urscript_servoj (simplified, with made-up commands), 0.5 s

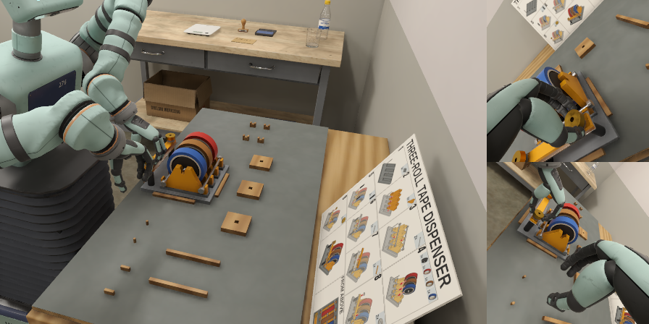R joints 84 89 -51 106 145 -81 -11, 509 -248 174, 0 0 -100, 32 95 0, 36, tips 13 15 105, 20 64 105, 5 63 105. L joints 151 23 -112 112 110 -74 146, 447 -65 103, 0 0 -100, -99 -16 0, 20, tips 12 -22 104, 19 -55 105, 5 -54 105. Torso joints 133. Base. Camera 853 -788 621, -18 82 -54, 97 25 5
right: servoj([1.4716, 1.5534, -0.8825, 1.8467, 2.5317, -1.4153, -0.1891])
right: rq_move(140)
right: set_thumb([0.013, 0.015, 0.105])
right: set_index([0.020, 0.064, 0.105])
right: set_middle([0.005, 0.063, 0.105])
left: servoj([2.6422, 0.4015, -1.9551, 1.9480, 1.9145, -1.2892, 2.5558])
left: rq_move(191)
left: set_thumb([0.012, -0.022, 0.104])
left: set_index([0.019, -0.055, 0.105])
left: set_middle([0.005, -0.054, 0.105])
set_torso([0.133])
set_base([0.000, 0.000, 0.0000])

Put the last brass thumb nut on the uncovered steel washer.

right: servoj([1.4625, 1.5546, -0.8832, 1.8464, 2.5303, -1.4092, -0.1980])
right: rq_move(139)
right: set_thumb([0.013, 0.014, 0.105])
left: servoj([2.3561, 0.7145, -1.8116, 2.0805, 1.4516, -0.8882, 1.5986])
left: rq_move(240)
left: set_thumb([0.014, -0.038, 0.099])
left: set_index([0.019, -0.048, 0.103])
left: set_middle([0.005, -0.045, 0.101])
set_torso([0.135])
set_base([0.000, 0.000, -0.0002])
